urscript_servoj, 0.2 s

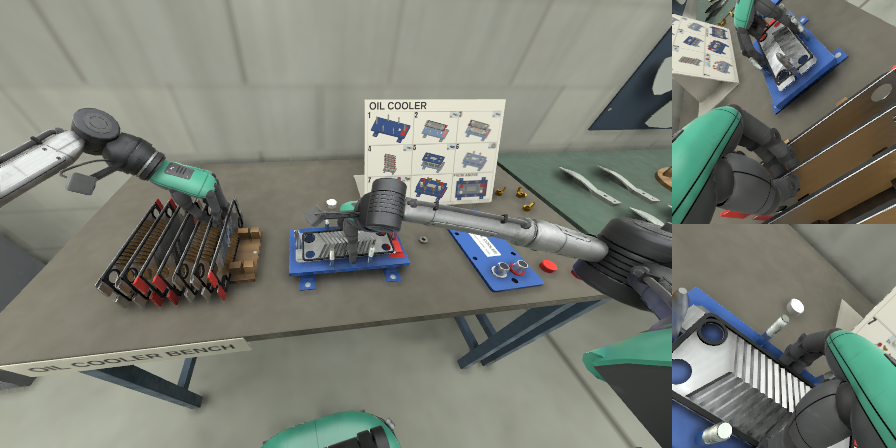R joints 66 56 -70 128 37 -82 73, 473 -146 901, 3 1 -100, 100 -6 3, 83, tips 16 -6 125, 23 92 125, 6 91 126, -10 43 56, -22 42 50. L joints 81 42 -68 76 111 -80 -68, 552 146 949, 4 -5 -100, 12 99 -4, 0, tips 15 -39 124, 24 -54 125, 6 -54 126, -10 -40 64, -21 -39 58. Torso joints 240. Base. Head -14 37. Camera 141 -21 1296, 69 -19 -70, -24 -97 3
servoj([1.1583, 0.9825, -1.2174, 2.2315, 0.6385, -1.4330, 1.2675]) # right
rq_move(35) # right
set_thumb([0.016, -0.006, 0.125]) # right
set_index([0.023, 0.092, 0.125]) # right
set_middle([0.006, 0.091, 0.126]) # right
set_ring([-0.010, 0.043, 0.056]) # right
set_little([-0.022, 0.042, 0.050]) # right
servoj([1.4157, 0.7354, -1.1783, 1.3221, 1.9349, -1.3936, -1.1898]) # left
rq_move(255) # left
set_thumb([0.015, -0.039, 0.124]) # left
set_index([0.024, -0.054, 0.125]) # left
set_middle([0.006, -0.054, 0.126]) # left
set_ring([-0.010, -0.040, 0.064]) # left
set_little([-0.021, -0.039, 0.058]) # left
set_torso([0.240])
set_base([0.000, 0.000, 0.0000])
set_head([-0.2450, 0.6471])

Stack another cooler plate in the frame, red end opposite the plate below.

servoj([1.1571, 0.9839, -1.2184, 2.2332, 0.6350, -1.4307, 1.2678]) # right
rq_move(32) # right
set_thumb([0.015, -0.006, 0.125]) # right
set_index([0.023, 0.093, 0.125]) # right
set_middle([0.006, 0.092, 0.126]) # right
set_ring([-0.011, 0.043, 0.056]) # right
servoj([1.3896, 0.8628, -1.1274, 1.5424, 1.8917, -1.2692, -1.1836]) # left
set_thumb([0.017, -0.056, 0.117]) # left
set_index([0.022, -0.047, 0.123]) # left
set_middle([0.005, -0.045, 0.121]) # left
set_ring([-0.010, -0.040, 0.061]) # left
set_little([-0.020, -0.039, 0.056]) # left
set_base([0.000, 0.000, -0.0001])
